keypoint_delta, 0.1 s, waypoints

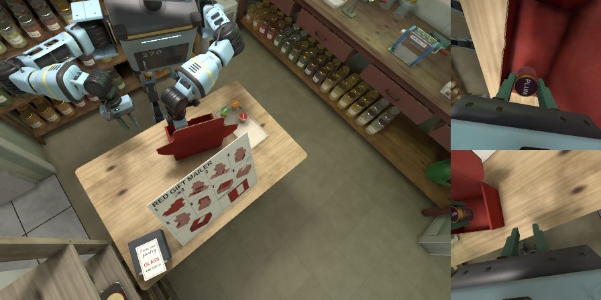R -305 803 445, 28 93 -24, -89 16 -43, 28. L -110 831 455, 0 100 0, 38 0 -92, 43. Base. Camera 950, 9 91 40, 99 -10 0

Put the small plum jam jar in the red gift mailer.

R501500499499501502498501502 L500559501499500506503499497 B500500500
